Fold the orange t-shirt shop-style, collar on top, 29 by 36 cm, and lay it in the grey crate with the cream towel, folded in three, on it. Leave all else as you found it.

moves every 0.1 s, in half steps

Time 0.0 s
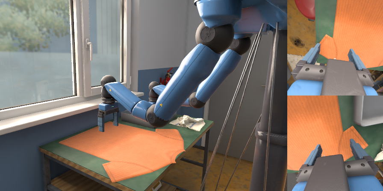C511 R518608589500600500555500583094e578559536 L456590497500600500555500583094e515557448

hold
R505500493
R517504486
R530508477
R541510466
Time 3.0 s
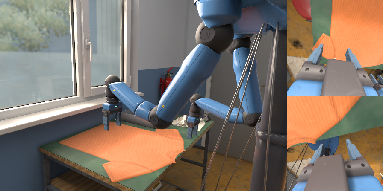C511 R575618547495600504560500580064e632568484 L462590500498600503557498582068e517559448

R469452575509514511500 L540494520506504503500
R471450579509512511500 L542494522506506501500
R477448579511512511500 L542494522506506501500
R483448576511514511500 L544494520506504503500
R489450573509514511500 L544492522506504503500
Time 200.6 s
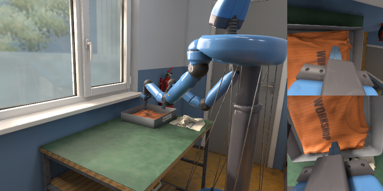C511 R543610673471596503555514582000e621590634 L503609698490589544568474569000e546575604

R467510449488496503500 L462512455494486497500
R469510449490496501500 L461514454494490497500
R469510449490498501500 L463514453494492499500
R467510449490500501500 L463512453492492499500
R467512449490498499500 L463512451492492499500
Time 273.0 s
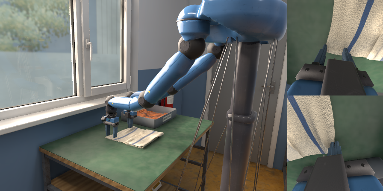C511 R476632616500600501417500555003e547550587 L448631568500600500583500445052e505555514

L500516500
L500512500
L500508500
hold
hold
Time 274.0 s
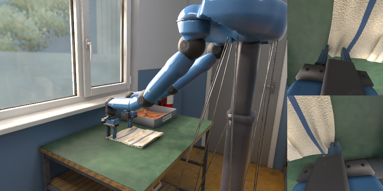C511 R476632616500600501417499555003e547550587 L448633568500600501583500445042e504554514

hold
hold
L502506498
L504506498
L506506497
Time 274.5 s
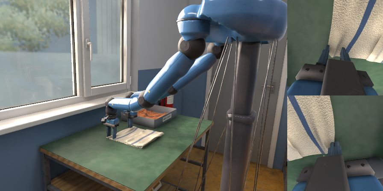C511 R476632616500600500417499555003e547550587 L448633568500600501583501445038e505555514

L506506495498500498503
L504506498498500498503
L502506498500500500503
hold
L502506498500500500503
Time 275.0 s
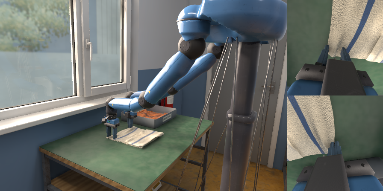C511 R476632616500600501417499555003e547550587 L449633567500600501583501445041e505555513

L502506500498500498497
hold
L502506500500500500500
hold
hold
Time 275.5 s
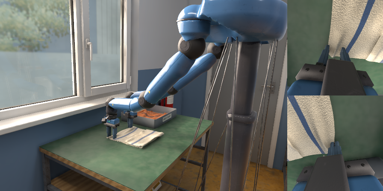C511 R476632616500600501417499555003e547550587 L449633567500600501583500445038e505555514

L502506498500500498490
L502506498500500498490
L500506500500500500490
L500506500500500500490
L500506500500500500491
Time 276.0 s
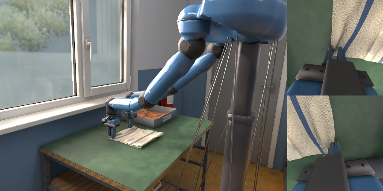C511 R476632616500600501417499555003e547550587 L449633567500600501583500445013e505555513

L500506500498500500491
L500506500498500500495
L500506500500500500495
hold
hold
hold
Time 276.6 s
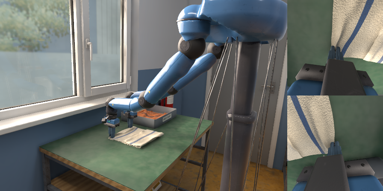C511 R476632616500600501417499555003e547550587 L449633567500600501583500445005e505555514

L502506498500500500490
hold
hold
hold
L508506495
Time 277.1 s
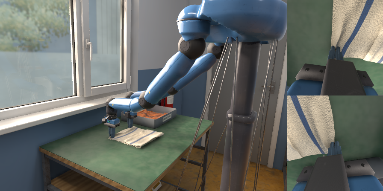C511 R476632616500600500417499555003e547550587 L449633567500600501583501445004e505555513

L515504490
L519504488
L517504488
L509504493
L504504496
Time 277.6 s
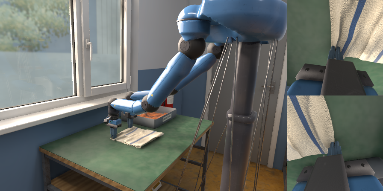C511 R476632616500600501417499555003e547550587 L453633565500600501583501445004e509559510

hold
hold
R506502497 L502500500
R508494495 L502492500
R509482493500500500500 L504484500
R513470491500500502500 L506474499
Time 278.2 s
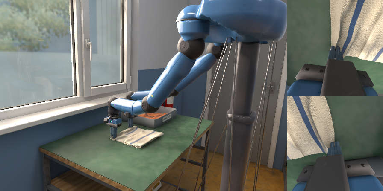C511 R478631615500600500417500555003e550553585 L453631565500600501583500445004e510560509

R519462486502500504500 L510468497502500502500
R521458484502500504500 L512464495502500504500
R525458484502500504500 L513464493503500506500
R525460484504500504500 L513466493505500508500
R527464483505500506500 L519470488505500508500
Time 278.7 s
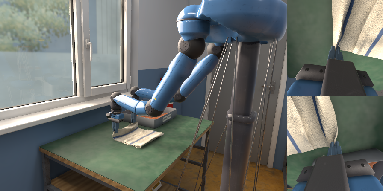C511 R483619611495600503417494555003e560562580 L456622564496600503583506445004e515565505

R529466483505500508500 L523472486505500508500
R532468481507500509500 L527474483507500509500
R534470479507500511500 L528476481507500511500
R536474476507500511500 L530480481507500511500
R538480476507500511500 L530484481507500511500
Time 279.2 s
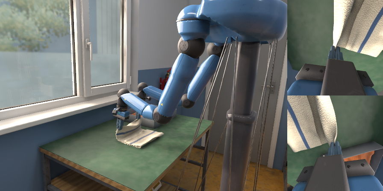C511 R492611605486599509418483554003e574570574 L463615559486599509582517446004e525571496

R538484476507500511500 L530486481507500511500
R538486476507500511500 L532488481507500511500
R540492476509500511500 L532494481509500513500
R540498474509500511500 L532498481509500513500
R538502474509500513500 L532502479509500513500
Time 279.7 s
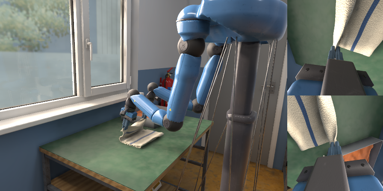C511 R503608599475595517420470552003e590576567 L472612553475595517580530447004e537576485

R538508476507500513500 L532506479509500513500
R538514476507500513500 L530510481509500513500
R538516478510500515500 L531512483510500515500
R536518478510500515500 L531516483510500515500
R534522479509500513500 L528518481509500513500
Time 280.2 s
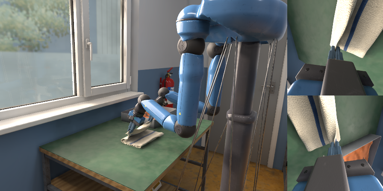C511 R513611592463590525425455549003e611578561 L481615548463590525575544451004e549578471

R532526479509500513500 L527522483509500513500
R528530481509500513500 L525526486509500513500
R527534483507500513500 L521528488509500513500
R525538486507500511500 L519528488507500513500
R521536488507500509500 L517526490507500511500
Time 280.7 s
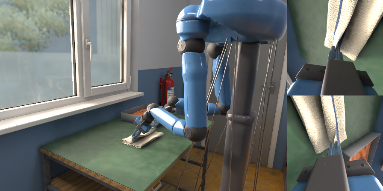C511 R521620587453582532431443545003e628576560 L487622544453582531569557455004e557576458

R515532490505500510500 L513522493507500507500
R510522495 L508516495505500506500
R506514497502500504500 L504510498502500504500
R504508498
hold
